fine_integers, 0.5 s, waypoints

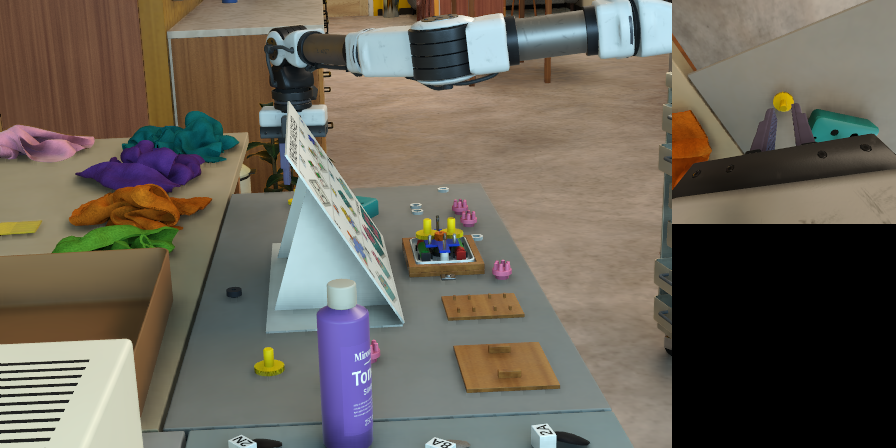R 729 -448 47, 0 0 -100, -94 33 0, 22. Base. Camera 1100 1297 497, -23 -93 -29, -97 26 -4
72872,-44807,4735,18152,-25623,23,2210,0,0,0

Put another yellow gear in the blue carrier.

72881,-44824,2580,18053,-25753,64,710,-33,38,1
